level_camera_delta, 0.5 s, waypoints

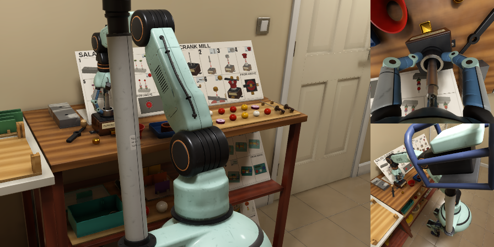R -275 514 1429, 1 100 0, -97 1 25, 44, tips 0 -31 146, 26 14 146, -26 15 147. Base. Camera 600, 1 37 93, 100 -4 0

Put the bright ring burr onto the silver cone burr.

R500454500500500500528t500482500i516510500m483510500
